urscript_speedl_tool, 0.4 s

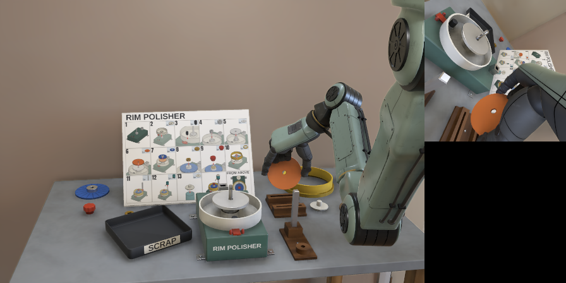R 204 503 1173, 3 93 36, -100 0 9, 59, tips 19 5 149, 19 113 151, 8 53 77, -13 51 68. Base. Camera 643, 0 34 94, 100 -1 0

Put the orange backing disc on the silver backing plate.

speedl(in_tool([0.034, 0.065, -0.065, 0.08, 0.59, 0.35]), a=5)
rq_move(158)
set_thumb([0.000, 0.000, 0.000])
set_index([0.000, 0.000, 0.000])
set_middle([0.000, 0.000, 0.000])
set_ring([0.000, 0.000, 0.000])
set_base([0.000, 0.000, 0.000])
